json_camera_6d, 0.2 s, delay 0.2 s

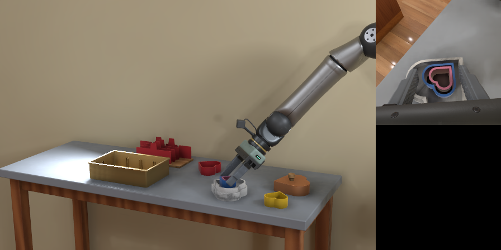R 119 158 1748, -68 73 4, -19 -23 95, 59. Camera 615, -1 -97 -23
{"arm": {"position": [0.119, 0.158, 1.748], "rotation": [-0.708, -0.640, -0.297, -0.190, -0.233, 0.954], "gripper": 0.059}}

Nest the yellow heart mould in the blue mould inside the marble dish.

{"arm": {"position": [0.128, 0.122, 1.738], "rotation": [-0.717, -0.643, -0.269, -0.155, -0.228, 0.961], "gripper": 0.059}}
